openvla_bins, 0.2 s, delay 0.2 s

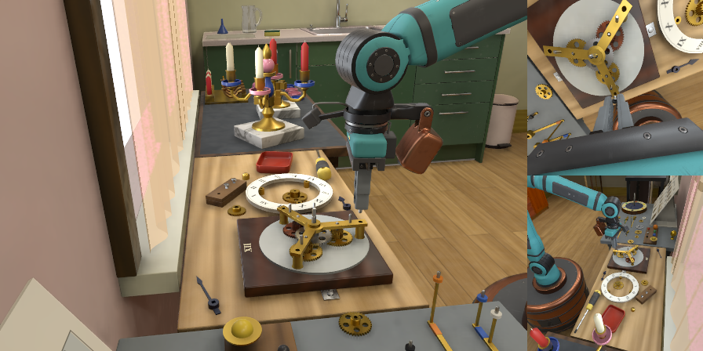R 160 39 718, 3 92 39, 9 -39 92, 9. Camera 417, -3 -92 -39

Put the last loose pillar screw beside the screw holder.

100 120 146 129 168 145 0
